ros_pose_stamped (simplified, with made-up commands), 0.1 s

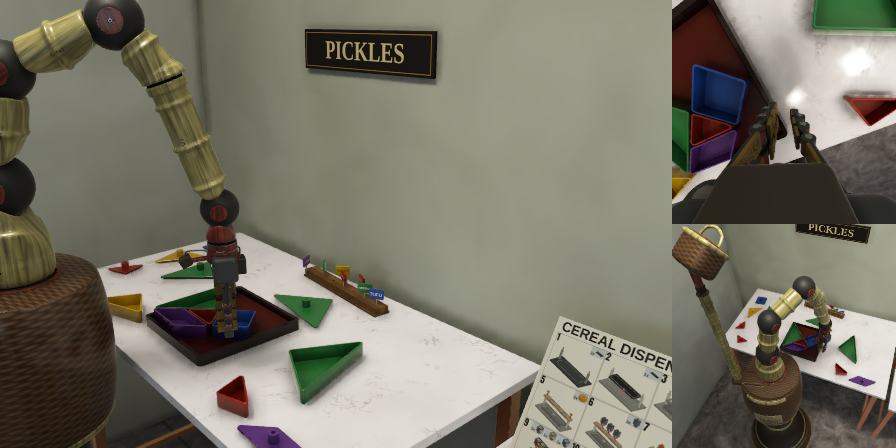R 330 -300 91, 1 2 -100, -65 -76 -2, 20. Base. Camera -626 -1242 757, 79 53 -31, 56 -83 -1
pose: {position: {x: 0.3302, y: -0.3001, z: 0.0911}, orientation: {x: -0.939, y: 0.344, z: -0.004, w: 0.010}}
gripper: {position: 0.0200}
base: {forward: 0.0000, left: 0.0000, turn_left: 0.000}

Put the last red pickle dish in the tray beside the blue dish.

pose: {position: {x: 0.2899, y: -0.3332, z: 0.0915}, orientation: {x: -0.967, y: 0.257, z: -0.002, w: 0.005}}
base: {forward: 0.0001, left: 0.0001, turn_left: 0.000}
